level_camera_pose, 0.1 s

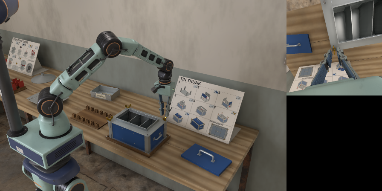R 99 795 1353, 1 100 0, -85 1 52, 20. Base. Camera 972, -1 45 89, 100 3 0
R525699588501600500415501552020 B500500500

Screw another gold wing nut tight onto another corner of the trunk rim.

R525699588501600499401501511020
